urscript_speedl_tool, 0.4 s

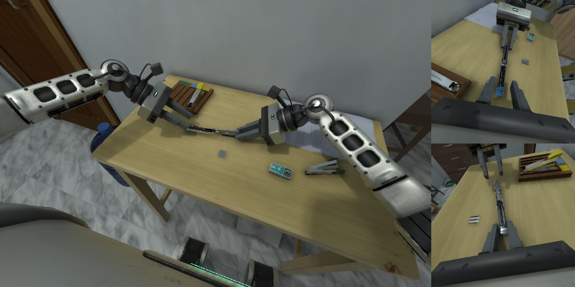R 77 403 349, -80 58 13, 17 0 99, 18. L -88 372 375, 79 60 -14, -17 0 -98, 33. Base. Head 18 52. Camera 419, 0 79 61, 100 0 0

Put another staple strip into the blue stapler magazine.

speedl(in_tool([0.000, 0.000, 0.000, 0.00, 0.00, 0.00]), a=5) # right
rq_move(225) # right
speedl(in_tool([0.087, 0.097, 0.115, -0.11, -0.40, 0.11]), a=5) # left
rq_move(179) # left
set_base([0.000, 0.000, 0.000])
set_head([0.00, 0.00])
